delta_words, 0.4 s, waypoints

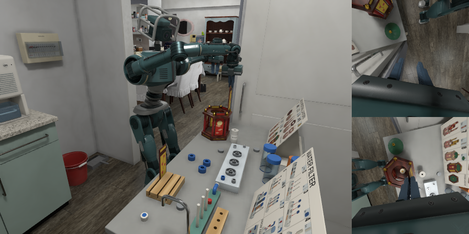R 331 272 1204, 10 98 18, 90 -1 -44, 4. L 294 253 1549, 0 100 0, -55 0 84, 36. Base. Camera 1436, 0 37 93, 100 -1 0

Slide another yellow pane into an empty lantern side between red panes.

R left 1 down 15 away 1 tipaway 0 close 4 L tipaway 0 B501500501
